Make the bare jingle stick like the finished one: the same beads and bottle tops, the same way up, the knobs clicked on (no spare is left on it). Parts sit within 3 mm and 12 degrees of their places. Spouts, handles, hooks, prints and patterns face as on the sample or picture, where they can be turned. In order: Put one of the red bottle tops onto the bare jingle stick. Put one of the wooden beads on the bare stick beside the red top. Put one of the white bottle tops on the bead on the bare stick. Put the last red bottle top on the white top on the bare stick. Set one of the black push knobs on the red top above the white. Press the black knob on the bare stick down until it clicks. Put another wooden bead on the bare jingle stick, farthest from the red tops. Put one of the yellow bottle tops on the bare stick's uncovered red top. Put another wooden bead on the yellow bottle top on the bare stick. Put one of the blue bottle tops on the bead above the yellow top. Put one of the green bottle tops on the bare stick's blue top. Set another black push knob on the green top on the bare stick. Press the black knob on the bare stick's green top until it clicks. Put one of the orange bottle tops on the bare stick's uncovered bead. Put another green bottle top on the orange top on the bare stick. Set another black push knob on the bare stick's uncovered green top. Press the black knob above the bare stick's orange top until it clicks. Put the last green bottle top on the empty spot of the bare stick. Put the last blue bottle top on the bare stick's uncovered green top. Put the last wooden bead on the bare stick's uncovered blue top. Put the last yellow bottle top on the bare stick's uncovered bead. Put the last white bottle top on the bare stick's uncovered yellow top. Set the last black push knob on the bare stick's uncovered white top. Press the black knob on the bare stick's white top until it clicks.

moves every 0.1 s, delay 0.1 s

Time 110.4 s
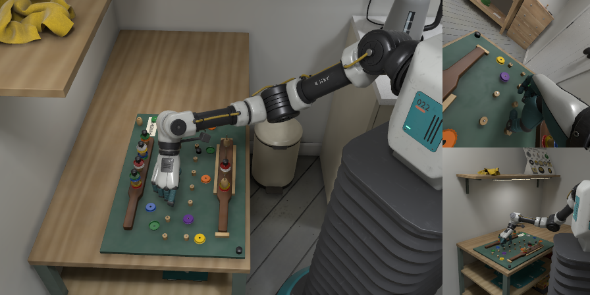C545 R464751447501600499483499401025t516519606i516574608m506544574r490540566l479539560e542692483

R470503491501520501500
R469503490500519500500
R472502491500516501500
R479501493500511501500
R489500496501506501500
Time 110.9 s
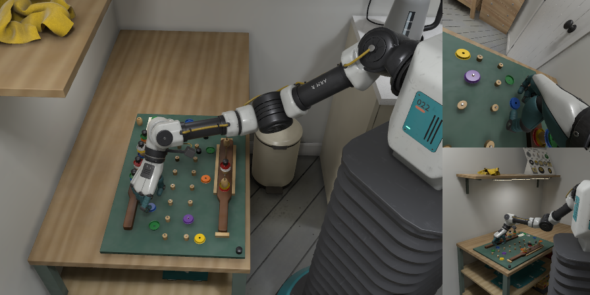C545 R450753443501600499456500410025t516519606i516574608m506544574r490540566l479539560e536690471

R496499499
hold
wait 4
R502497499
hold
hold
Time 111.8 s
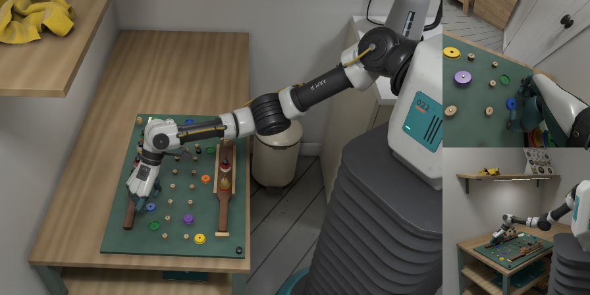C545 R448753443500600500454500411025t516519606i516574608m506544574r490540566l479539560e535690470

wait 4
R502502500
R502506501499501500500
R502510500
R502511500499500501500
R502509500
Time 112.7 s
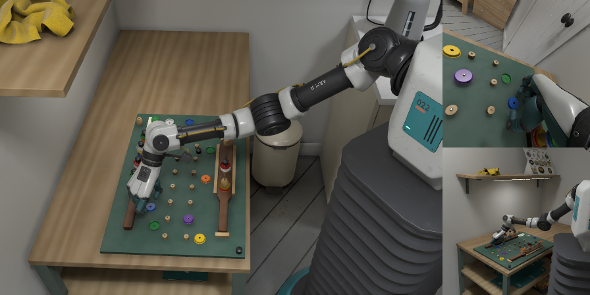C545 R448756443500600499454499411025t516519606i516574608m506544574r490540566l479539560e534689469

R502506500
R502503500
hold
R502500500i500501500
hold
